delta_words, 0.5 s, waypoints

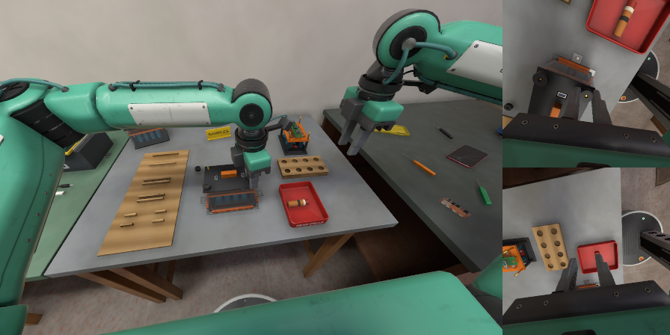R 239 252 332, 0 100 0, 15 0 -99, 31. L 1 341 294, 0 100 0, 35 0 -94, 20. Base. Head -8 45. Camera 456, 0 71 71, 100 0 0

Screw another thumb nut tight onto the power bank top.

R right 0 tipaway 0 L down 1 cw 69 close 19 B500500500 E501500
